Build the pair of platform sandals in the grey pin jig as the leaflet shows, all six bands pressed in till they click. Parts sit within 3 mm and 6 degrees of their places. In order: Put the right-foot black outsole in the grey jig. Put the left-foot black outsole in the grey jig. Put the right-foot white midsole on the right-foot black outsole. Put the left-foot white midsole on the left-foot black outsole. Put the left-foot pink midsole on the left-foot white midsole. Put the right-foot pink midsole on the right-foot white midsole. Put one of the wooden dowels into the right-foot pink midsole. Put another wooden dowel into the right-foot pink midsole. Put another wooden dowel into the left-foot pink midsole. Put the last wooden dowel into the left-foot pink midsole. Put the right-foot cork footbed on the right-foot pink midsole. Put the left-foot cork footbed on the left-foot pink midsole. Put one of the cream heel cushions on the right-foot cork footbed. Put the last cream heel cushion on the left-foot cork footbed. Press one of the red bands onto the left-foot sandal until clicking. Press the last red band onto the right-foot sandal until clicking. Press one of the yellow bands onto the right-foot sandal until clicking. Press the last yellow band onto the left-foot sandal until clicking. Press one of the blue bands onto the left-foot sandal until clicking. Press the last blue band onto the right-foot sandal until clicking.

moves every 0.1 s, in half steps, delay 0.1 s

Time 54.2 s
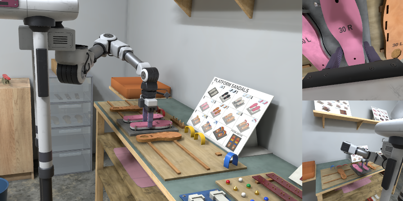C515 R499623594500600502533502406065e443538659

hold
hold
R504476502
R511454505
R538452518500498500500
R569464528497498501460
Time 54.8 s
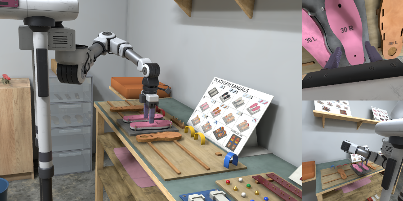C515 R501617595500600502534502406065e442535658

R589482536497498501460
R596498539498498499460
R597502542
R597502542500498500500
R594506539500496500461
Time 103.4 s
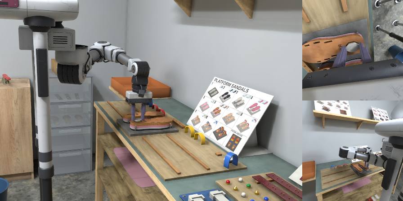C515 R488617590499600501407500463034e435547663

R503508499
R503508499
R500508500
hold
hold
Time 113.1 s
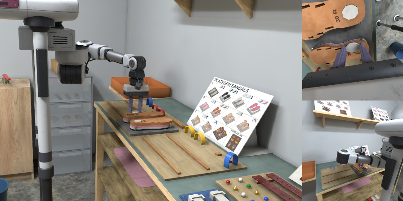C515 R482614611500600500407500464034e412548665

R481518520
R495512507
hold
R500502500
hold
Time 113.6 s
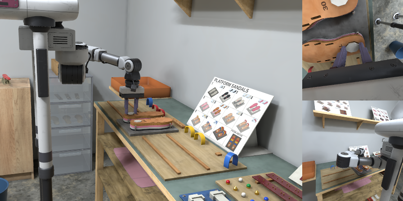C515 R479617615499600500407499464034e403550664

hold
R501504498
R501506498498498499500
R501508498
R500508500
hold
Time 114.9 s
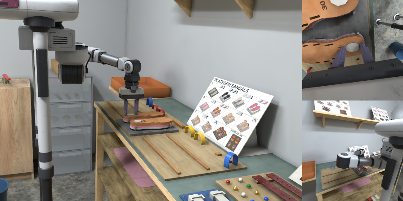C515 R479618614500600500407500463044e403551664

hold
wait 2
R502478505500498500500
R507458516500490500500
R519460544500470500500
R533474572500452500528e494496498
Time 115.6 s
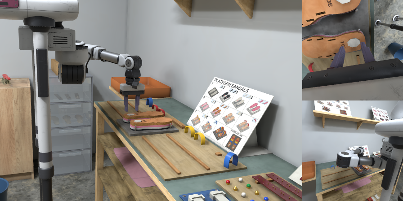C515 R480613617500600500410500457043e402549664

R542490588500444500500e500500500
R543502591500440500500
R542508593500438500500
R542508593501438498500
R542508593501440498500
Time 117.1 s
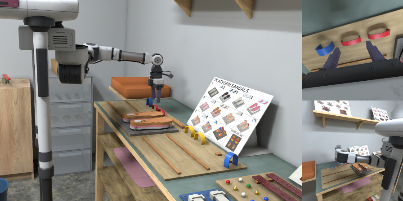C515 R510617682502600499536498407071e419551665

R501504503
hold
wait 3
R503500499
hold
hold
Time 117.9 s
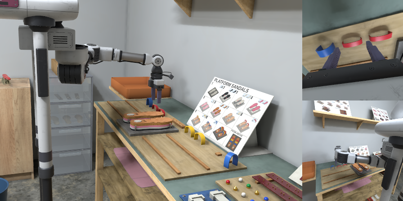C515 R510618683502600499537499407071e420552665

hold
R497514501503500503500
R496528500502500505500
R497538501
R497538501501500503500
R498532499
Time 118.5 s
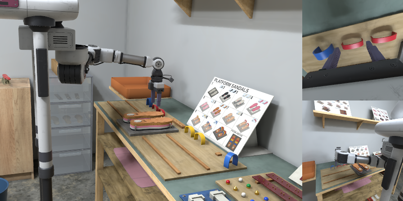C515 R510623683500600500537500407071e421554666

R500522500
R502510501
hold
R500500500
R500500500500500500484
hold
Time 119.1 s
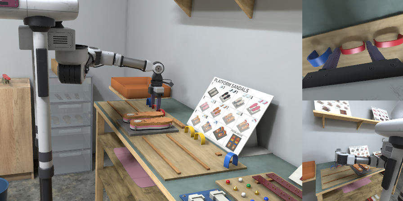C515 R510628683499600501537501407071e422556666

hold
hold
hold
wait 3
R500474500
R500450496
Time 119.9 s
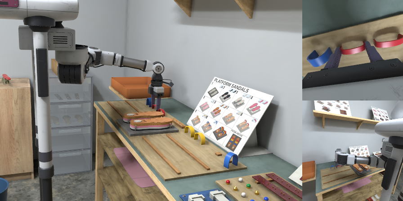C515 R510628683499600501537501407065e422556666

R497436475
R497440449
R498456421e488478497
R495478401
R494490392
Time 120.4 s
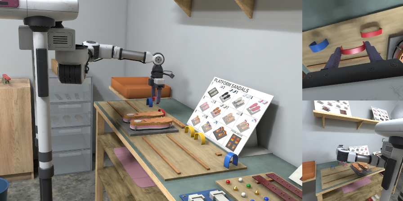C515 R509614673499600501537501407065e419548665

R497492391
R497494391
R494494392
R496496394
R495498401
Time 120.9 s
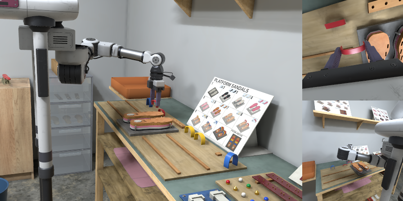C515 R508612643499600501537501407065e420544664

R498506421
R499514445
R499516471
R499512491
hold
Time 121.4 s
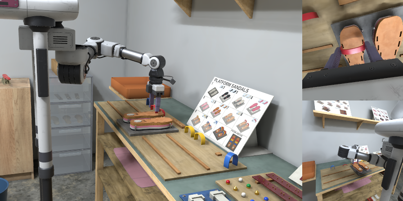C515 R507614625499600501537501407065e426543664

hold
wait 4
R499500502
hold
hold
hold
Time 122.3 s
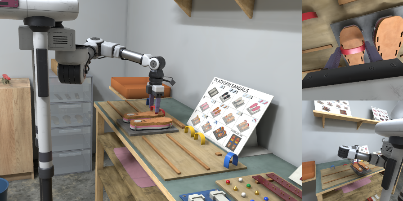C515 R507614625499600501537501407065e426543664

R500502500
R500506500
R500510500
R500512500
R500512500501500498500
R500510500
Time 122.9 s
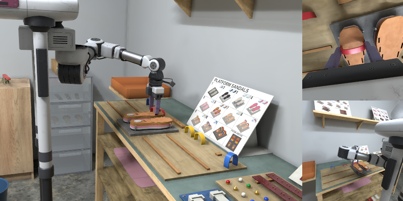C515 R507617625500600501537501407065e426544664

R500510500
R500512500
R500514500
R500518500
R500520500
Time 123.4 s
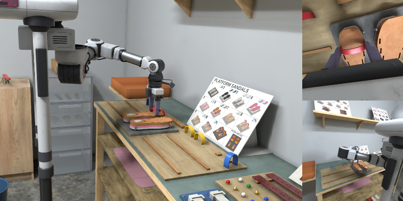C515 R507618625501600501537501407065e426545664

R500518500
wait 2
R500510500
R500502500499500502510
R500502500499500502509
hold
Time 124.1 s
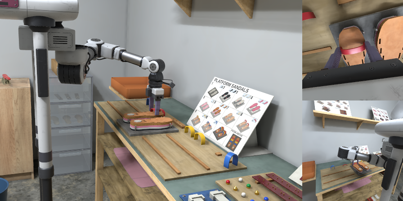C515 R507618625500600501537501407065e426545664

R500502500
hold
hold
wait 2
R500474500
R501446503
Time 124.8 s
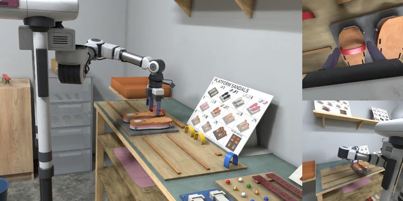C515 R507618625500600501537501407074e426545664

R503432514
R509438532e488482497
R518472561500502500500
R526512589
R531536599
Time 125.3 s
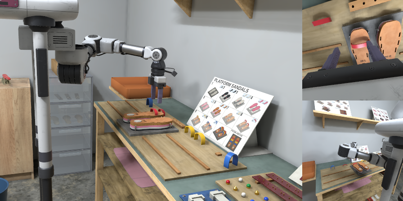C515 R510605635500600501536501407074e424540663

R529544598
R527546593
R526546584
R520540558503500499500
R509532530
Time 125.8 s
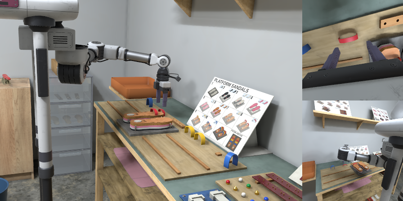C515 R517616660499600501536501407074e426548664

R504516512
hold
hold
hold
R500502500
hold
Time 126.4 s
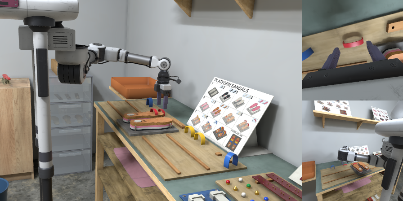C515 R518619662500600502536502407074e428551665

R501502498
hold
hold
hold
R500514500
R500526500497500501500
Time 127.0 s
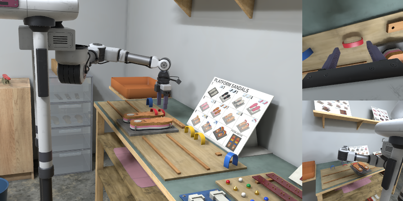C515 R518620662500600502536502407074e428551665

R500532500
R500530500
R500524500
R500518500
hold
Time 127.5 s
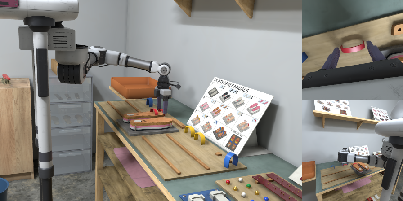C515 R518627662499600501536501407074e428554665

hold
R500500500500500500482
hold
hold
hold
hold
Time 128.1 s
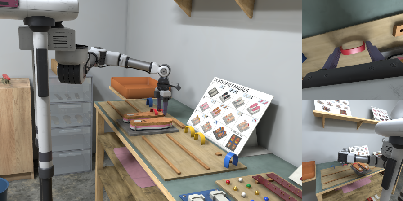C515 R518628662499600501536501407065e429555665

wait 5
R500498500
hold
hold
hold
R501472498
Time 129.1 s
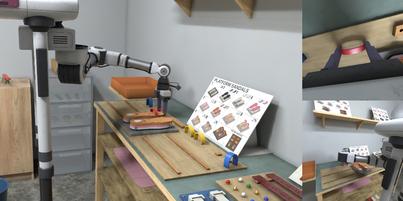C515 R518628662499600501536501407065e428555665

R499446491
R498438462
R498442430
R499456407
R497468395500500500500
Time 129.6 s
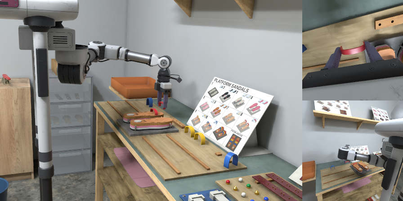C515 R518615651500600501536501407065e428548664

R497476391e522484494
R498476389e529486492
R498476389
R498476389
R496480393
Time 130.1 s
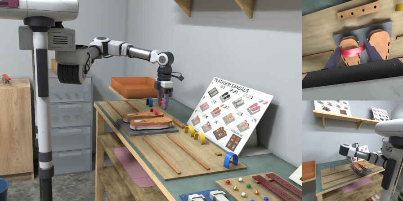C515 R517608622500600501537501407065e435542662

R498488400
R499508424
R498526452
R501538477
R501540492
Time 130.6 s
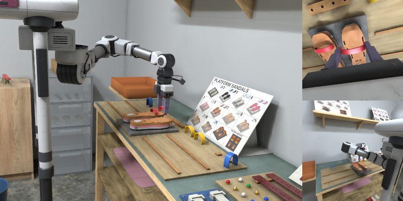C515 R516609601500600501536501407065e446539658

R500530500
R501514503
R499506502
R500502500
hold
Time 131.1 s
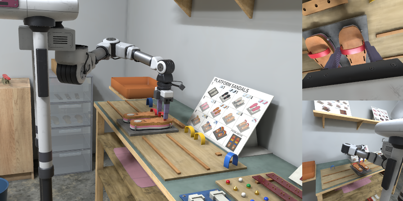C515 R516615601500600501536501407065e447542659

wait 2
R499504502
R501508503500502500500
R501510503
R500510500
R500510500
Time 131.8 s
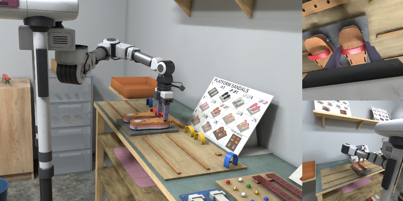C515 R517616601500600501536501407065e447543659

R500510500
R500510500
R500512500
R500516500
R500516500
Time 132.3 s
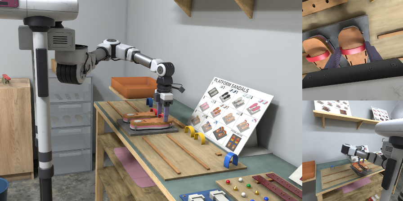C515 R517618601500600501536501407065e448544659

R500516500
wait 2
R500508500
R500500500500500500510
R500500500500500500509
hold
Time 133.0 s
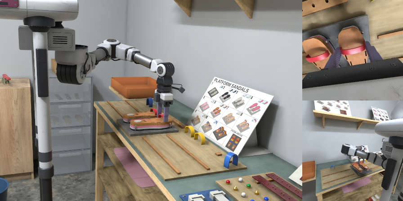C515 R517618601500600501536501407065e448544659

hold
R500500500
hold
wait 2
R500478500
R500454500
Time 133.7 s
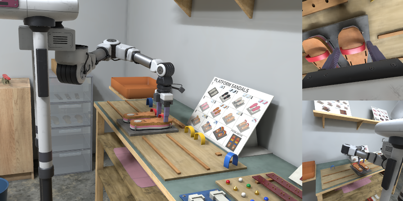C515 R517618601500600501536501407074e448544659

R503436497e495474496
R513432490e508476490
R536452469
R558480448499500502500
R571504438
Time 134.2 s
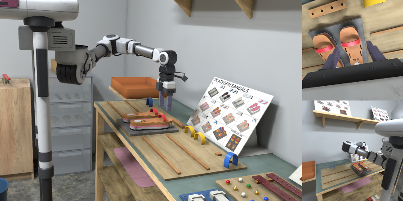C515 R520604598500600501536500407074e450538656

R573518437
R573522437498498499500
R576522436
R576522436
R573522437500500500500
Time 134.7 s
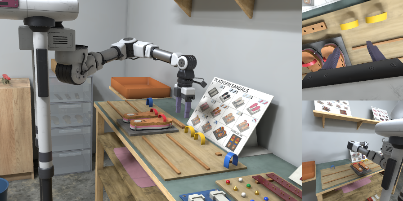C515 R540607581499600500537500407074e473541643

R567524441
R557528450
R540526466
R522522483
R509512495498500499500
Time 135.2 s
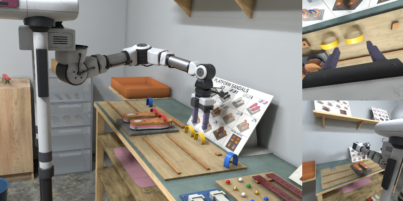C515 R556613567499600500537500407074e489546628

R503504499
hold
hold
R498518499503500499500
R497536501
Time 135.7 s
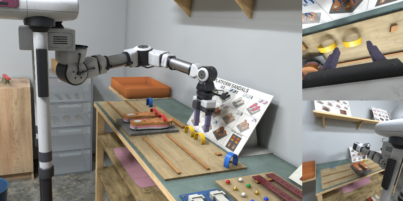C515 R557615566499600499537500407074e490547627

R497548501503500499500
R499548502
R500538500
R500526500
R500512500
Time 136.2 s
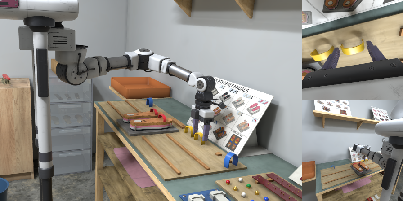C515 R557626567500600501537501407074e491552627

R500504500
hold
R500500500500500500480
hold
hold
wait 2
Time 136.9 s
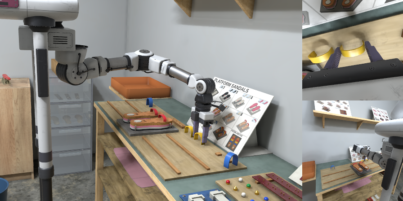C515 R557628567500600501537501407063e491552627

hold
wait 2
R500478500
R499452502
R491432505
R479428513
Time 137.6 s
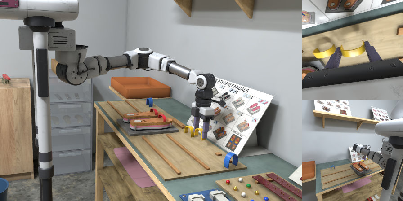C515 R556621567500600501537501407062e490550627

R456440529e462470541
R432460544
R420474554
R416482557
R415486556
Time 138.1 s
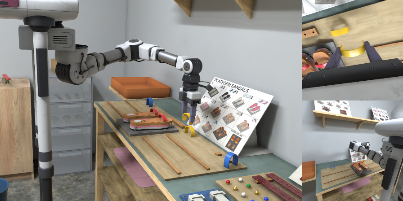C515 R541608577500600501537501407062e478542639

R415486556
R415486556
R415486556
R421494552
R432504546
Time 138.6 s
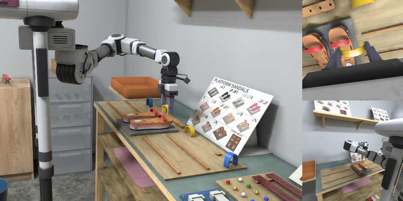C515 R518605592500600501537501407062e455537654

R453520530499500502500
R474534515
R491538507
R499536502
R500524500
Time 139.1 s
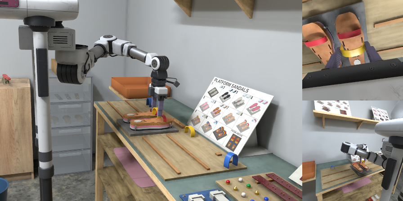C515 R510611598499600500537501407062e444539659

R500514500
hold
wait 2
R500502500
R502506501
R502510501
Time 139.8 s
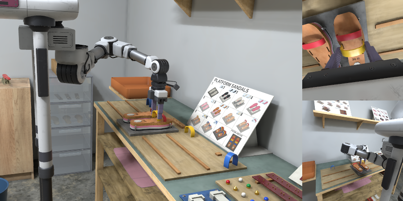C515 R510614598499600500537501407062e444541659

R502510501
R500510500
R500510500
R500510500
R500510500
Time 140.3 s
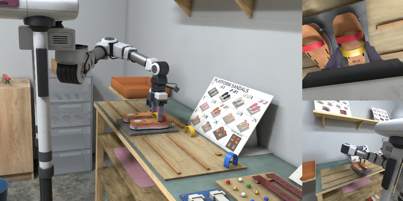C515 R510617598499600500537501407062e445542659

R500514500
R500518500
R500518500
hold
hold
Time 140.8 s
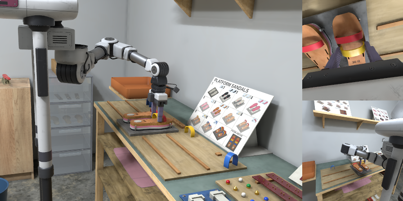C515 R510617598499600501537501407062e445542659

R500508500
R500502500500500500510
R500500500500500500509
hold
hold
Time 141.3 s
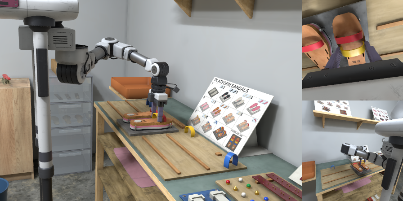C515 R510617598499600501537501407062e445542659

hold
hold
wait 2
R500478500
R500454500e488486502
R502434501
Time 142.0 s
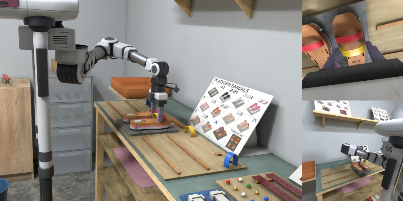C515 R510616598499600501537501407071e445541659

R510430497
R539452488
R570484481
R587514477498500499500
R590530476
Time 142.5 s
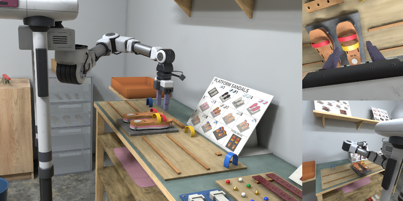C515 R518602596499600501537501407071e450536656

R590534474
R590534476
R584538478
R572538482
R548534487
